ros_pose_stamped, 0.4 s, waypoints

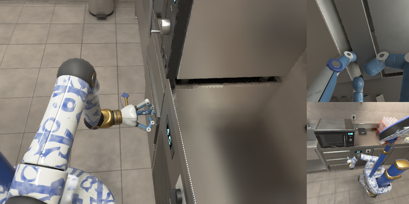R 393 448 146, 98 17 -14, 22 -74 64, 14, tips 0 -6 150, 17 10 109, -16 9 109. Camera 249 -152 965, 13 62 -77, 99 -12 8
pose: {position: {x: 0.3925, y: 0.4481, z: 0.1464}, orientation: {x: 0.685, y: 0.319, z: 0.633, w: 0.170}}
gripper: {position: 0.0137}
thumb: {thumb_x: 0.0000, thumb_y: -0.0064, thumb_z: 0.1498}
index: {index_x: 0.0167, index_y: 0.0097, index_z: 0.1086}
middle: {middle_x: -0.0162, middle_y: 0.0095, middle_z: 0.1087}

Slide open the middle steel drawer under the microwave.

pose: {position: {x: 0.3285, y: 0.4514, z: 0.1518}, orientation: {x: 0.682, y: 0.316, z: 0.638, w: 0.167}}
gripper: {position: 0.0164}
thumb: {thumb_x: 0.0000, thumb_y: 0.0111, thumb_z: 0.1398}
index: {index_x: 0.0168, index_y: 0.0099, index_z: 0.1090}
middle: {middle_x: -0.0157, middle_y: 0.0091, middle_z: 0.1091}
